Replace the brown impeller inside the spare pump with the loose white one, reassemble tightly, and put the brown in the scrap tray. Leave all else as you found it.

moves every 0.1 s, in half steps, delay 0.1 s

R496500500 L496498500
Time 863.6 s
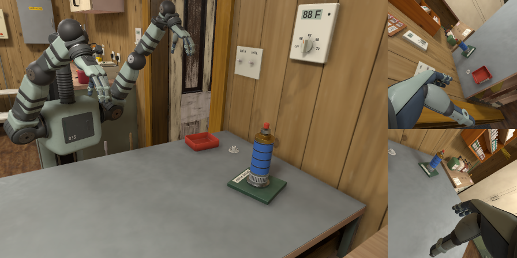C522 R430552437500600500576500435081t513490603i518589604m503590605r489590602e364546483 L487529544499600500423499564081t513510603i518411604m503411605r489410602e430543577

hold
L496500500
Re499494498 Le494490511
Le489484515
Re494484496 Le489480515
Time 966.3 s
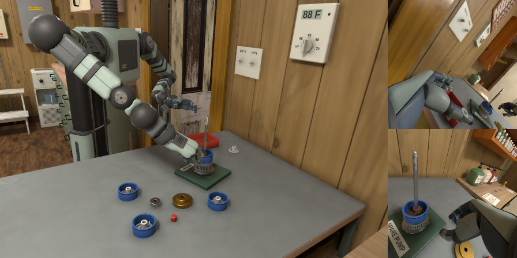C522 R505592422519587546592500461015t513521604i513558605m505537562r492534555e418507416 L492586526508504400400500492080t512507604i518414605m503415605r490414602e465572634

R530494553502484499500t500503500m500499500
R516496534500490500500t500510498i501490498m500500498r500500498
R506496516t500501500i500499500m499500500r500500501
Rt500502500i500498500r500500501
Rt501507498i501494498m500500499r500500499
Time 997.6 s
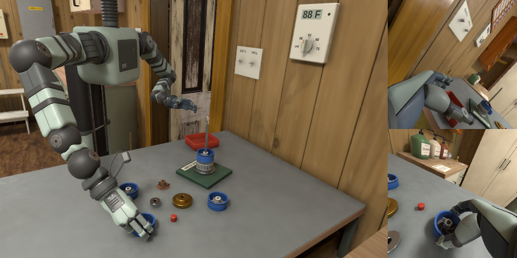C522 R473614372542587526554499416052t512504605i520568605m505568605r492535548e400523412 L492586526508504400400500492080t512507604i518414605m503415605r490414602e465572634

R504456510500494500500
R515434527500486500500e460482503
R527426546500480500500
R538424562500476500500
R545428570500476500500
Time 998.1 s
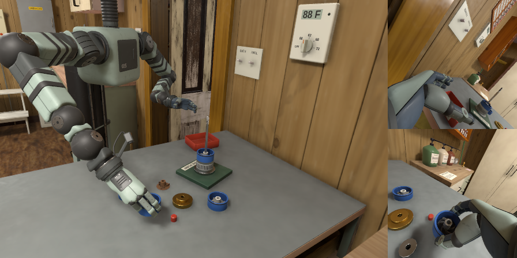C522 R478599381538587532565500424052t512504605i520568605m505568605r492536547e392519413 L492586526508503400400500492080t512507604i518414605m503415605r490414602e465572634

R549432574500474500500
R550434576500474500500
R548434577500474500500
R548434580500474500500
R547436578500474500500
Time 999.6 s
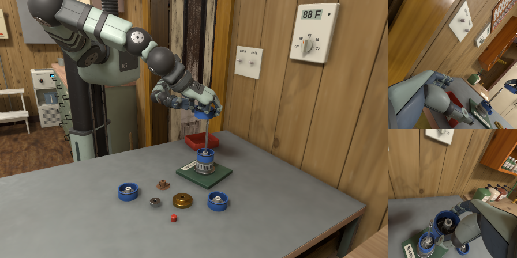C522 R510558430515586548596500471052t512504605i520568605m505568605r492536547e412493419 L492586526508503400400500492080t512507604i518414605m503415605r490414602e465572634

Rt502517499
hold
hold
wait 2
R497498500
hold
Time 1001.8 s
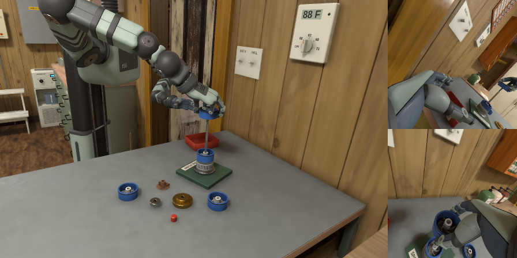C522 R514562439515588545596498471052t513504605i520568605m505568605r492536547e417492421 L492586526508503400400500492080t512507604i518414605m503415605r490414602e465572634

hold
R497498500
hold
hold
R498502501
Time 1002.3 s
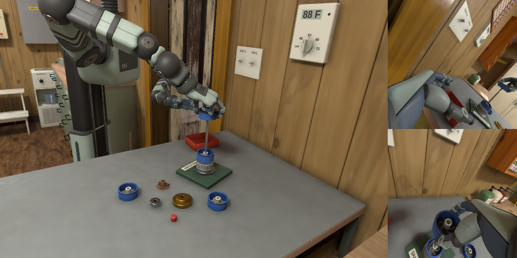C522 R514562439515588545596498471052t513504605i520568605m505568605r492536547e417492421 L492586526508503400400500492080t512507604i518414605m503415605r490414602e465572634

R498508501
R498522501
R498536501
R498548501
R498556501
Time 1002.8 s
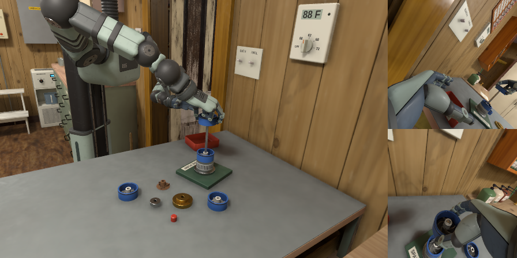C522 R514570439515588545596498471052t513504605i520568605m505568605r492536547e420495420 L492586526508503400400500492080t512507604i518414605m503415605r490414602e465572634

R498558501
R498558501
R497558500
R497558500t499517500i500492500
R498552501
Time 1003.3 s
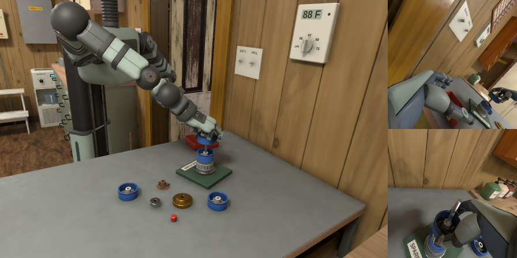C522 R514586438515588545596498471052t513504605i520568605m505568605r492536547e425503419 L492586526508503400400500492080t512507604i518414605m503415605r490414602e465572634

R498542501
R498528501
R498514501
R498506501
hold
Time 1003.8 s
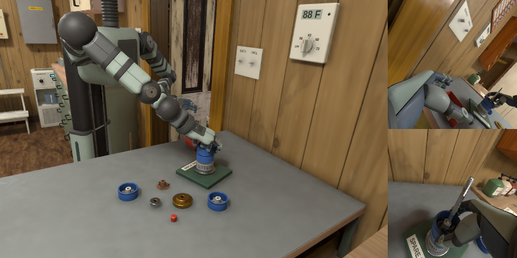C522 R514593439515588545596498471052t512504605i520568606m505568605r492536547e428507419 L492586526508503400400500492080t512507604i518414605m503415605r490414602e465572634

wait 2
R497502500t500509500i500496499m500496499
R496500501t499500500i499500500m500500501
Rt500499500i500501500m500501500
hold
Rt500499500i500501500m500501499
R498496501i500501500m500501500
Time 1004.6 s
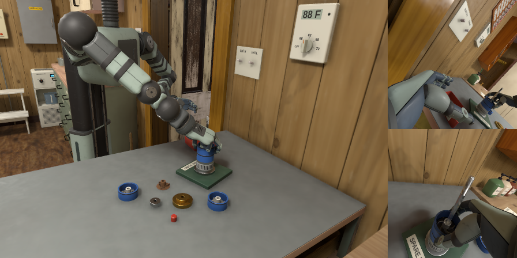C522 R514593438515588544596498471056t513502605i520570605m505570605r492536547e428507419 L492586526508503400400500492080t512507604i518414605m503415605r490414602e465572634

R498480501t500495500i500505500m500505500
R496462498500502500500t500491499i500512500m500512500r500499504e480486496
R477454483500508500500t500490499i500514500m500514500r500498505
R456458467500516500500r500498506
R428480454502522499500r500499505
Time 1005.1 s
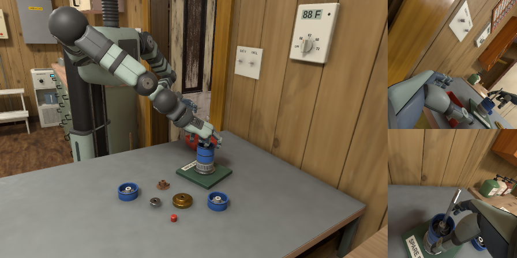C522 R510585435518588544594498465081t513491604i521585605m505584605r492534552e419503417 L492586526508503400400500492080t512507604i518414605m503415605r490414602e465572634

R410506448503524500500t500501500
R402526448503524500500
R408532452500524500500t500502501
R429528467500518500500
R451520477500512500500e425572502
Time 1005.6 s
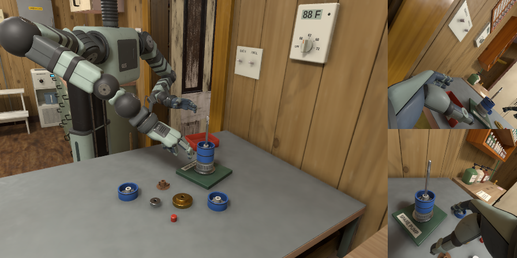C522 R487590422527587540585498447081t513492604i520586605m505585605r492534555e391514413 L492586526508504400400500492080t512507604i518414605m503415605r490414602e465572634

R464516483500510500500e427608510
R465516488500510500500e429640525
R460516487500510500500e441616533
R439526476501514502500e440586541
R420536463501520502500e430574553
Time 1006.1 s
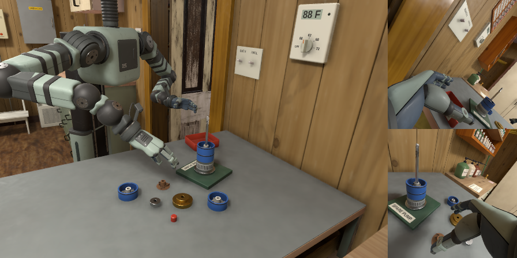C522 R477596417531587538579499439080t513493604i520586605m505585605r492534555e373543420 L492586526508504400400500492080t512507604i518414605m503415605r490414602e465572634

R410540457500524500500
R409538457500524500500
R426532464500520500500
R448522474500514500500
R473512487500508500500
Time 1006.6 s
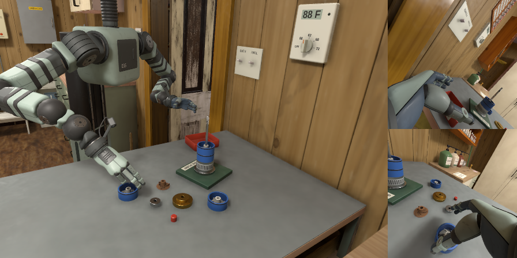C522 R457605407538587532566499425080t513493604i520586605m505585605r492534555e358554433 L492586526508504400400500492080t512507604i518414605m503415605r490414602e465572634

hold
R498500501
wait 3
R500498503
R501498504
hold
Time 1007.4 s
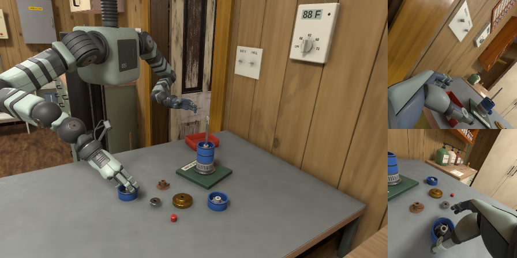C522 R456606406538587532565499424080t513493604i520586605m505585605r492534555e357554434 L492586526508504400400500492080t512507604i518414605m503415605r490414602e465572634

hold
hold
R500510503t500503500i499498500m500497500
R500522503t500506500i499494500m500494500
R500528503t500509500i500492500m500491500
R500528503t500510500i500491500m500490500e505516506
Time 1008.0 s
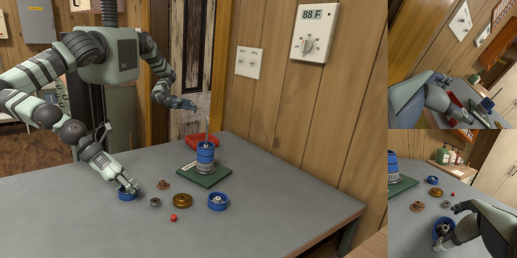C522 R456609406538587532565499424071t513498605i520581606m505581605r492534555e357555434 L492586526508504400400500492080t512507604i518414605m503415605r490414602e465572634

R500526503t500510500i500490500m500489500
R498518501t500504500i500496500m500495500
R498510501t500499500i500497500m500501500
Rt499504500i500500499m500498500
Rt500511500i500497500m500494499r500501498
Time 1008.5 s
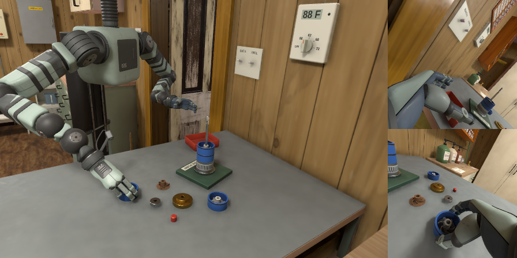C522 R456614406538587532565499424056t513505605i520572606m505573605r492534555e358557435 L492586526508504400400500492080t512507604i518414605m503415605r490414602e465572634

Rt500518499i499494500m500491499r500500497
Rt501518498i499492500
Rt501518498i499491500m500490499r500500498
Rm500490498r500500498
Rr500500498
R500494503r500500498
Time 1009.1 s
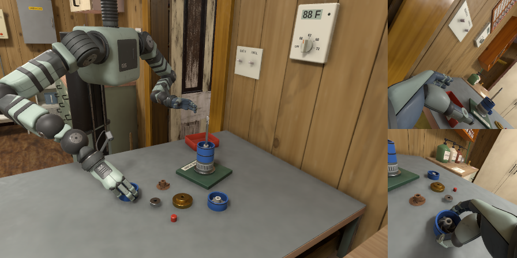C522 R456614406538587532565499424052t513507605i520572606m505572605r492534551e358557435 L492586526508504400400500492080t512507604i518414605m503415605r490414602e465572634

R501478504500498500500
R507456505500494500500t500517498r500501498
R527434513500486500500
R551420522500480500500e536466456
R570416529500478500500t501518498r500501499
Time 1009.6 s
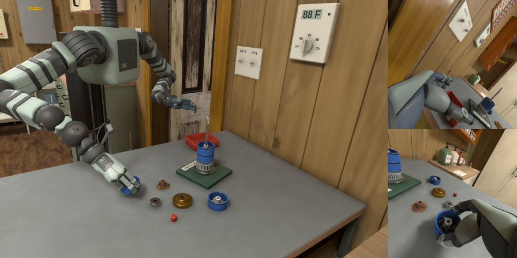C522 R460604408536587535570499429052t513507605i520571606m505571605r492535548e361551429 L492586526508503400400500492080t512507604i518414605m503415605r490414602e465572634

R579420532500478500500
R582422537500476500500
R582424537500476500500
R581426536500476500500
R580426534500476500500
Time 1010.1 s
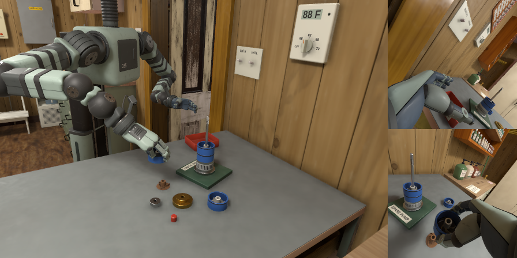C522 R481584416528587541584500445052t513507605i520571606m505571605r492536548e381528415 L492586526508504400400500492080t512507604i518414605m503415605r490414602e465572634

R581426536500478500500
R584426539500478500500
R582428540500476500500
R575432538500478500500
R560446533500482497500
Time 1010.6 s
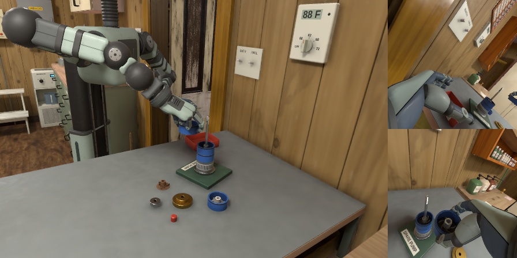C522 R503565425518587546593500464052t513507605i520571606m505571605r492536548e405501416 L492586526508503400400500492080t512507604i518414605m503415605r490414602e465572634

R542464524500488497500
R520482514500494500500
R505492506500498500500
hold
hold
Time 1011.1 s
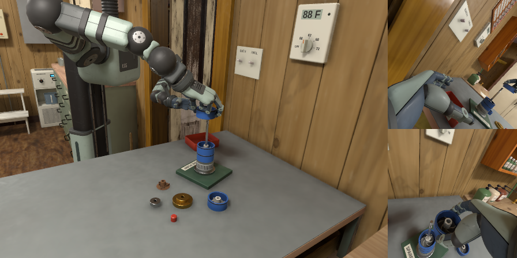C522 R511558430514587548596500471052t513507605i520571606m505571605r492536548e412497418 L492586526508503400400500492080t512507604i518414605m503415605r490414602e465572634

hold
hold
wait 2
R496498498
hold
hold
